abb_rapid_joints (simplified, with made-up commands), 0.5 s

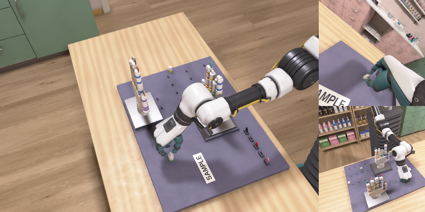R joints 40 5 52 -1 -55 8, 654 -296 901, 0 0 -100, 99 -17 0, 7, tips 15 31 124, 15 63 126, 7 44 74, -10 40 66, -21 39 59. Torso joints 451. Base. Camera 885 211 1783, -26 -60 -76, -87 49 -9
MoveAbsJ [40.4,5.1,51.8,-0.8,-55.4,7.9], v10, fine, tool0;
g_MoveTo 7.0;
Set_thumb [15.3,31.1,123.9];
Set_index [15.2,62.7,125.5];
Set_middle [6.6,43.6,73.9];
Set_ring [-10.1,40.2,65.9];
Set_little [-21.2,38.6,59.4];
Set_torso [450.7];
Set_base [0.0,0.0,0.0];

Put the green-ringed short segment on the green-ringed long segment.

MoveAbsJ [40.5,5.1,51.4,-0.8,-55.1,7.8], v10, fine, tool0;
g_MoveTo 0.0;
Set_thumb [15.3,35.1,123.9];
Set_index [16.3,55.8,125.6];
Set_middle [6.6,43.3,73.0];
Set_ring [-10.2,40.2,65.8];
Set_little [-20.8,38.6,59.6];
Set_base [-0.2,0.1,0.0];
